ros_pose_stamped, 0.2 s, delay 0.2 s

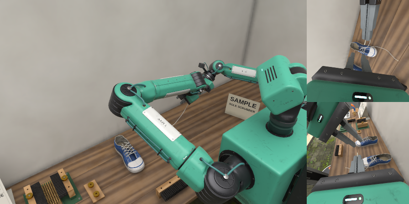R 574 -118 321, 1 85 -53, 100 0 2, 1. L 574 -48 331, 58 -10 -81, -82 -10 -57, 22. Base. Camera -200 650 1073, 67 -46 -59, -58 -81 -3
right_pose: {position: {x: 0.5737, y: -0.1180, z: 0.3207}, orientation: {x: -0.617, y: -0.620, z: -0.350, w: 0.336}}
right_gripper: {position: 0.0010}
left_pose: {position: {x: 0.5744, y: -0.0475, z: 0.3306}, orientation: {x: -0.697, y: 0.648, z: -0.257, w: 0.169}}
left_gripper: {position: 0.0217}
base: {forward: 0.0000, left: 0.0000, turn_left: 0.000}

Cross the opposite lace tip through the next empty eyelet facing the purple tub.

right_pose: {position: {x: 0.6028, y: -0.1511, z: 0.2372}, orientation: {x: -0.631, y: -0.625, z: -0.350, w: 0.297}}
right_gripper: {position: 0.0000}
left_pose: {position: {x: 0.6250, y: 0.0046, z: 0.2746}, orientation: {x: -0.703, y: 0.665, z: -0.243, w: 0.072}}
